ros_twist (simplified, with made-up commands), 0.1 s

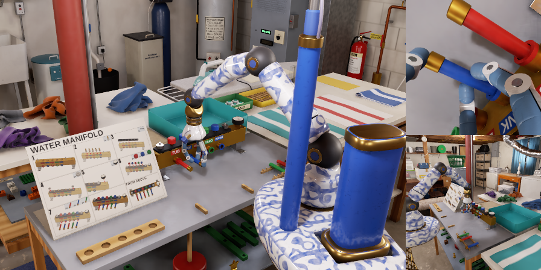R 474 305 74, -2 -1 -100, 91 41 -2, 41, tips 0 -59 147, 13 -2 147, -14 -2 148. Base. Camera -983 645 856, 88 -23 -41, -24 -97 2

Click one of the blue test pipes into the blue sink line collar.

twist: {linear: {x: -0.040, y: -0.013, z: -0.008}, angular: {x: -0.02, y: 0.02, z: 0.00}}
gripper: {position: 0.026}
thumb: {thumb_x: 0.000, thumb_y: 0.044, thumb_z: -0.004}
index: {index_x: 0.000, index_y: 0.000, index_z: 0.000}
middle: {middle_x: 0.000, middle_y: 0.000, middle_z: 0.000}
cmd_vel: {linear: {x: 0.000, y: 0.000}, angular: {z: 0.00}}
